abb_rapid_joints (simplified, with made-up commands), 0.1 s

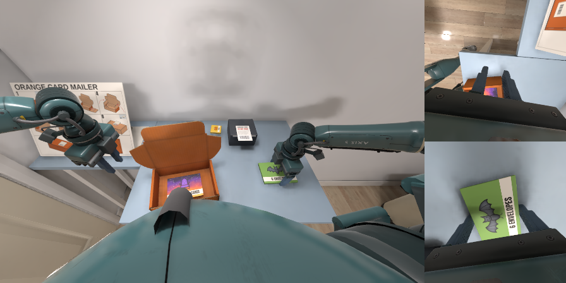R joints 87 75 -117 121 -108 66 -31, 333 -330 12, 0 -1 -100, -99 15 0, 92. L joints 107 56 -114 117 -85 78 -51, 398 235 142, -1 0 -100, 94 -34 -1, 30. Torso joints 441. Base. Head -11 49. Camera 106 -15 517, 65 -13 -75, -20 -98 0
T_ROB_R: MoveAbsJ [86.7,75.0,-117.0,121.3,-108.0,65.7,-30.9], v10, fine, tool0;
T_ROB_R: g_MoveTo 91.6;
T_ROB_L: MoveAbsJ [107.3,55.8,-113.9,117.4,-85.2,77.7,-50.7], v10, fine, tool0;
T_ROB_L: g_MoveTo 30.1;
Set_torso [441.5];
Set_base [0.0,0.0,0.0];
Set_head [-11.4,48.6];

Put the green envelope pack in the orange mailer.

T_ROB_R: MoveAbsJ [86.8,75.1,-116.9,121.5,-107.9,65.9,-31.0], v10, fine, tool0;
T_ROB_R: g_MoveTo 89.0;
Set_base [-0.1,0.0,0.0];
Set_head [-11.6,48.5];
